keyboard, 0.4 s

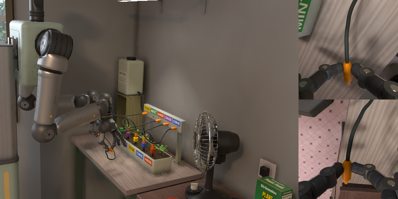R -162 616 1590, 15 99 -8, 69 -5 72, 7, tips 0 -15 144, 23 78 145, 0 10 144, -23 78 145. L -269 661 1924, 15 98 14, -57 20 -79, 7, tips 0 12 143, 23 -87 141, 0 -13 144, -23 -80 144. Base. Camera 751, 1 22 97, 100 -5 0

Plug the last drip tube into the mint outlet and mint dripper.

R> a25 r62 w35 i4 q13 l8 x7 L> d5 r29 i3 q8 l10 x7 ring 0 1 1
